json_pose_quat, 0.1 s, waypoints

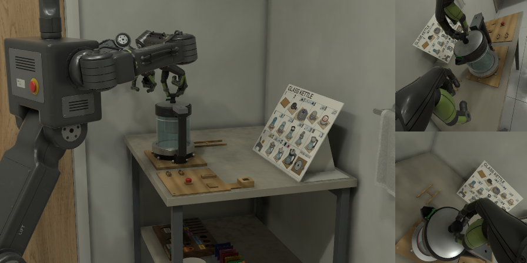R 540 50 247, -1 2 -100, 91 -41 -1, 20, tips 13 28 124, 24 66 125, 6 62 124, -10 43 56, -22 42 51. L 554 250 221, -1 2 -100, -37 93 2, 20, tips 17 -23 106, 17 -72 107, 6 -44 74, -10 -40 66, -21 -39 60. Base. Camera -841 -1546 623, 67 71 -24, 73 -69 0
{"right": {"position": [0.540, 0.050, 0.247], "rotation": [0.010, -0.839, -0.545, -0.003], "gripper": 0.020, "thumb": [0.013, 0.028, 0.124], "index": [0.024, 0.066, 0.125], "middle": [0.006, 0.062, 0.124], "ring": [-0.010, 0.043, 0.056], "little": [-0.022, 0.042, 0.051]}, "left": {"position": [0.554, 0.250, 0.221], "rotation": [0.003, 0.190, -0.982, -0.009], "gripper": 0.020, "thumb": [0.017, -0.023, 0.106], "index": [0.017, -0.072, 0.107], "middle": [0.006, -0.044, 0.074], "ring": [-0.010, -0.040, 0.066], "little": [-0.021, -0.039, 0.060]}, "base": [0.000, 0.000, 0.000]}

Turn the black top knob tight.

{"right": {"position": [0.541, 0.051, 0.242], "rotation": [0.004, -0.894, -0.449, 0.003], "gripper": 0.006, "thumb": [0.020, 0.055, 0.114], "index": [0.022, 0.051, 0.120], "middle": [0.005, 0.053, 0.120], "ring": [-0.010, 0.042, 0.056]}, "left": {"position": [0.555, 0.250, 0.220], "rotation": [0.004, 0.190, -0.982, -0.009], "thumb": [0.017, -0.022, 0.106], "index": [0.017, -0.072, 0.108]}}
